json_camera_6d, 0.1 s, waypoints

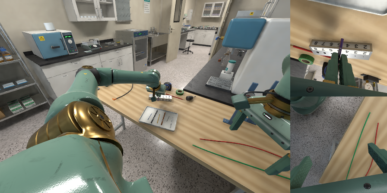R 278 127 295, 0 82 57, -5 -57 82, 110. L 91 -11 754, 26 39 88, -91 -21 37, 5. Camera 503, 0 -82 -57
{"right": {"position": [0.278, 0.127, 0.295], "rotation": [-0.999, 0.027, -0.040, -0.048, -0.573, 0.818], "gripper": 0.110}, "left": {"position": [0.091, -0.011, 0.754], "rotation": [-0.332, 0.895, -0.299, -0.906, -0.213, 0.366], "gripper": 0.005}}

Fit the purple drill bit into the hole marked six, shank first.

{"right": {"position": [0.278, 0.127, 0.295], "rotation": [-0.999, 0.027, -0.040, -0.048, -0.574, 0.818], "gripper": 0.110}, "left": {"position": [0.103, -0.021, 0.767], "rotation": [-0.294, 0.945, -0.140, -0.900, -0.225, 0.374], "gripper": 0.005}}
